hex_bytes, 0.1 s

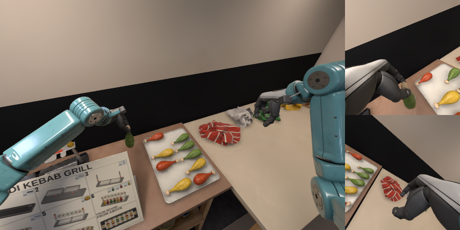R 325 310 396, 0 100 0, -10 0 99, 21, tips 15 22 124, 15 72 125, 6 43 74. L -199 409 460, 37 92 11, 31 -1 -95, 7, tips 15 -31 124, 15 -62 126, 7 -44 64. Base. Head -6 36. Camera 642, 0 59 80, 100 0 0

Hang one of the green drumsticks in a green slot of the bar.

800800800800800800C888008008008008008008008008007FF7FE7FA800800800FFF80080080080080080080080080081A92089F800800
